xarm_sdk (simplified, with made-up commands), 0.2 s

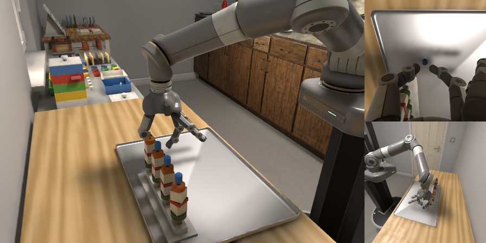R 620 -72 62, 0 0 -100, -100 -10 0, 21, tips 0 -25 175, 30 122 159, 0 20 177, -30 123 159. Base. Camera 754 710 519, -22 -87 -44, -97 24 1
arm.set_servo_cartesian([619.8, -71.9, 62.3, 179.9, -0.1, -84.5])
arm.set_gripper_position(119)
arm.move_thumb(0.0, -24.8, 175.2)
arm.move_index(30.3, 122.1, 159.3)
arm.move_middle(0.0, 19.9, 177.5)
arm.move_ring(-30.3, 122.9, 158.7)
base.move(0.0, 0.0, 0.0)

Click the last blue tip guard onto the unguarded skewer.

arm.set_servo_cartesian([619.6, -71.8, 62.7, 180.0, -0.2, -84.4])
arm.set_gripper_position(136)
arm.move_thumb(0.0, -25.4, 175.4)
arm.move_index(30.3, 124.6, 156.8)
arm.move_middle(0.0, 23.0, 178.2)
arm.move_ring(-30.3, 124.6, 156.8)
